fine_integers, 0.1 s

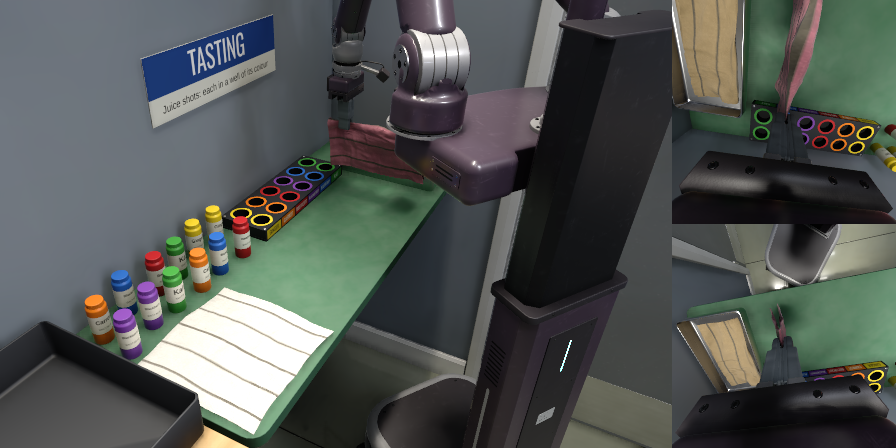R 321 21 189, 0 0 -100, -58 81 0, 3. L 463 120 188, 0 1 -100, -57 82 0, 2. Base. Camera -644 732 706, 74 -40 -54, -46 -89 2
32128,2130,18886,9569,-29900,-53,264,46311,11956,18835,-9450,29937,84,221,0,0,0

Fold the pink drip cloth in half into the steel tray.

31949,2374,18944,9567,-29905,11,568,46147,12215,18901,-9452,29926,22,0,22,-80,8
